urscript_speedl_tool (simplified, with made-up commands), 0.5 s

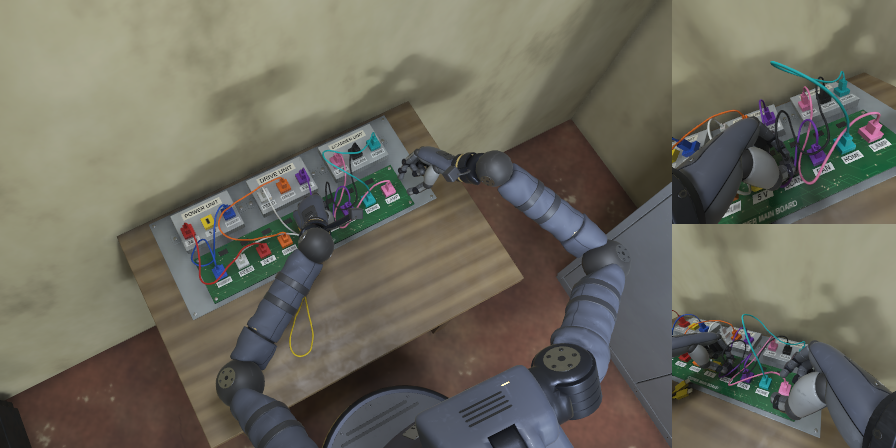R 196 1334 601, -49 83 -26, -47 0 88, 14, tips 15 27 124, 15 67 125, 7 44 74, -10 40 66, -21 39 60. L 21 1430 559, 34 92 19, 47 1 -88, 3, tips 15 -35 124, 16 -60 125, 7 -45 62, -10 -43 56, -22 -42 51. Base. Camera 1489, 2 94 35, 100 -3 0

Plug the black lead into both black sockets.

right: speedl(in_tool([0.000, 0.000, 0.000, 0.00, 0.00, 0.00]), a=5)
right: rq_move(217)
right: set_thumb([0.000, 0.000, 0.000])
right: set_index([0.000, 0.000, 0.000])
right: set_middle([0.000, 0.000, 0.000])
right: set_ring([0.000, 0.000, 0.000])
right: set_little([0.000, 0.000, 0.000])
left: speedl(in_tool([-0.007, -0.005, 0.001, 0.00, -0.01, 0.00]), a=5)
left: rq_move(255)
left: set_thumb([0.000, 0.000, 0.000])
left: set_index([0.000, 0.000, 0.000])
left: set_middle([0.000, 0.000, 0.000])
left: set_ring([0.000, 0.000, 0.000])
left: set_little([0.000, 0.000, 0.000])
set_base([0.000, 0.000, 0.000])
